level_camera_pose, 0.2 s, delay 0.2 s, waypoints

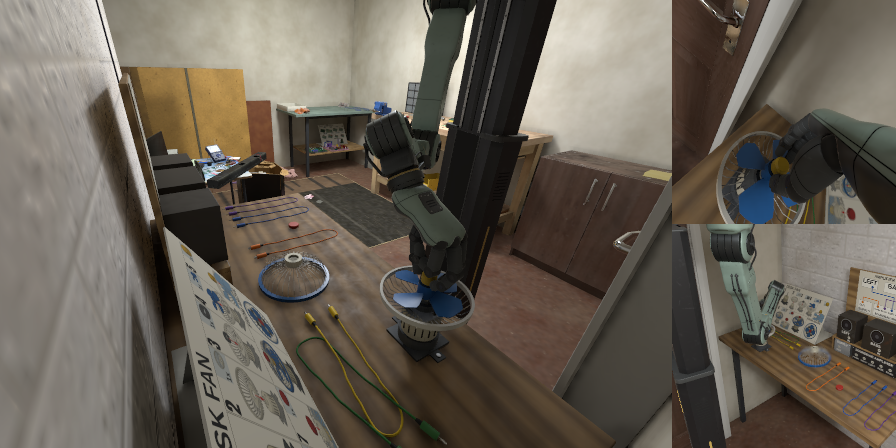R 183 336 461, -1 100 0, 58 0 -81, 29, tips 20 32 149, 31 80 150, 8 80 150, -13 49 79. Camera 1301, 1 46 89, 100 -3 0
R546584365499600500558500419029t500500500i500500500m500500500r500500500

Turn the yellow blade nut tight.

R546584365500600500590500457018t500505500i500494500m500494500
